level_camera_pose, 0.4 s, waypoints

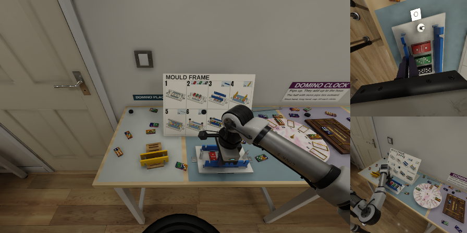R 174 485 287, 0 100 0, 0 0 100, 5. Base. Head 6 41. Camera 1386, 0 66 75, 100 0 0
R544621322500600500500500600005 B500500500 E500500

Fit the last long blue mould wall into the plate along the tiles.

R544623322500600500500500600000
